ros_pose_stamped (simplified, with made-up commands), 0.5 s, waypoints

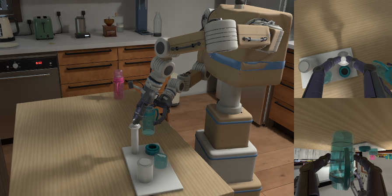R 428 110 66, 64 61 -47, -69 73 0, 55, tips 0 -38 146, 0 33 146. L 511 280 158, 42 -3 -91, -7 -100 0, 9, tips 0 15 145, 0 -11 145. Base. Camera 611 1265 659, -13 -91 -38, -99 14 1
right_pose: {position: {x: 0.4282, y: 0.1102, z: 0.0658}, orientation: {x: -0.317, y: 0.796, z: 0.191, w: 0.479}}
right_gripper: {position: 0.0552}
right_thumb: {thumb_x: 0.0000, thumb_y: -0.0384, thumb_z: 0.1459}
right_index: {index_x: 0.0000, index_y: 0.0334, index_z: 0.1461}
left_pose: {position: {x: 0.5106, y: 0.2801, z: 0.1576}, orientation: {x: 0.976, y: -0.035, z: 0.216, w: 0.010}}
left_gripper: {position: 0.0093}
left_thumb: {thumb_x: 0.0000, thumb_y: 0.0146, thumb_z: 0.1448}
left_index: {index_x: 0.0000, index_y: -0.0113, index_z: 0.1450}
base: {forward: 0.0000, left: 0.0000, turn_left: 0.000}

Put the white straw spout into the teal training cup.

right_pose: {position: {x: 0.4280, y: 0.1101, z: 0.0644}, orientation: {x: -0.317, y: 0.797, z: 0.191, w: 0.478}}
right_gripper: {position: 0.0406}
right_thumb: {thumb_x: 0.0000, thumb_y: -0.0162, thumb_z: 0.1411}
right_index: {index_x: 0.0000, index_y: 0.0035, index_z: 0.1373}
left_pose: {position: {x: 0.5099, y: 0.2795, z: 0.1973}, orientation: {x: 0.976, y: -0.035, z: 0.216, w: 0.010}}
left_gripper: {position: 0.0000}
left_thumb: {thumb_x: 0.0000, thumb_y: 0.0049, thumb_z: 0.1410}
left_index: {index_x: 0.0000, index_y: 0.0037, index_z: 0.1386}
base: {forward: 0.0000, left: -0.0002, turn_left: 0.000}
